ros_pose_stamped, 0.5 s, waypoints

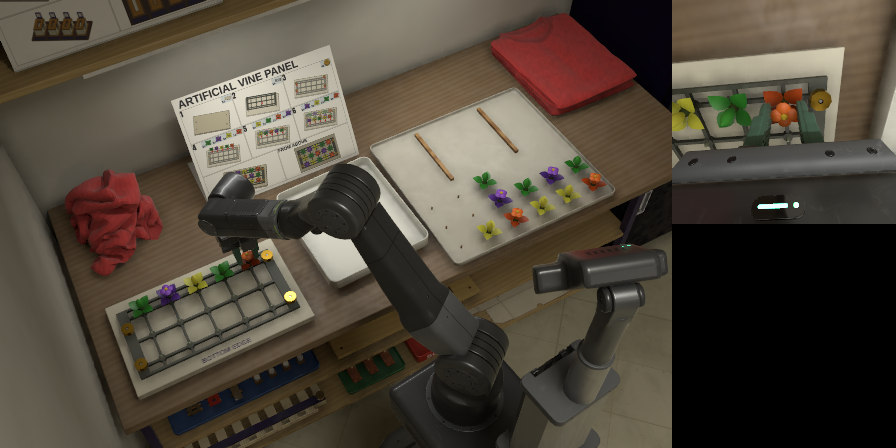R 585 230 70, 1 0 -100, -11 -99 0, 29. Base. Camera -438 561 1520, 53 -30 -79, -55 -84 -5
pose: {position: {x: 0.5847, y: 0.2301, z: 0.0700}, orientation: {x: -0.998, y: 0.055, z: -0.003, w: 0.002}}
gripper: {position: 0.0290}
base: {forward: 0.0000, left: 0.0000, turn_left: 0.000}

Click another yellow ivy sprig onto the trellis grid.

pose: {position: {x: 0.5851, y: 0.2295, z: 0.0676}, orientation: {x: -0.998, y: 0.055, z: -0.002, w: -0.003}}
gripper: {position: 0.0440}
